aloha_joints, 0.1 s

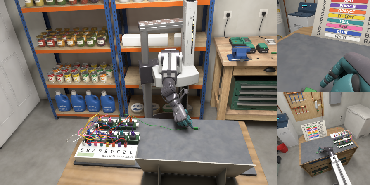R joints 13 93 45 35 -56 0, 695 -11 46, 11 56 -82, 98 -19 0, 7, tips 15 29 122, 15 67 123, 6 36 86, -8 31 78, -18 32 70. Torso joints 555. Base. Camera 1678 -335 925, -84 4 -54, 9 99 -7
[0.221, 1.620, 0.045, 0.609, -0.982, 0.008, 0.08, 0.015, 0.029, 0.122, 0.015, 0.067, 0.123, 0.006, 0.036, 0.086, -0.008, 0.031, 0.078, -0.018, 0.032, 0.070, 0.555, 0.000, 0.000, 0.000]

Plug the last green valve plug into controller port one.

[0.212, 1.615, 0.046, 0.605, -0.973, 0.013, 0.08, 0.016, 0.029, 0.122, 0.015, 0.067, 0.123, 0.006, 0.036, 0.086, -0.008, 0.031, 0.077, -0.018, 0.032, 0.070, 0.555, 0.000, 0.000, 0.000]
